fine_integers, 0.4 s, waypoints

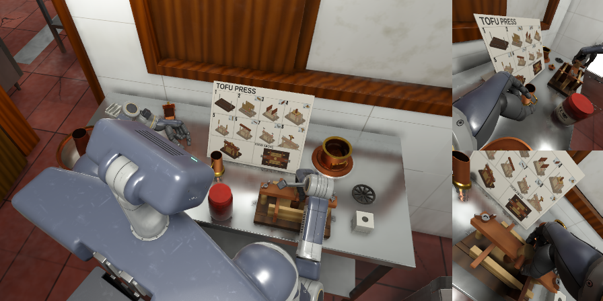R 537 -142 160, -1 0 -100, 87 49 -1, 31, tips 9 14 124, 16 77 126, 6 43 74, -10 41 66, -22 39 60. L 469 311 202, -23 -73 -65, -96 30 0, 5, tips 15 -32 125, 16 -61 125, 6 -44 74, -10 -40 66, -22 -39 60. Base. Camera -107 -258 1179, 51 34 -79, 53 -85 -2
53673,-14175,15975,-15810,-27042,56,3090,901,1440,12413,1639,7743,12560,588,4317,7402,-981,4066,6592,-2159,3903,5972,46881,31114,20177,14042,-19011,6463,510,1459,-3237,12464,1583,-6093,12532,613,-4399,7388,-976,-3986,6601,-2150,-3869,5989,0,0,0

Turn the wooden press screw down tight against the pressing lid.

53781,-14218,16015,-16969,-26443,75,2889,1901,1688,12485,1477,7758,12544,586,4319,7414,-982,4067,6605,-2139,3905,5977,46930,31140,20160,14046,-19019,6469,514,1475,-3244,12466,1531,-6089,12527,609,-4387,7382,-980,-3980,6597,-2128,-3865,5990,4,10,-2
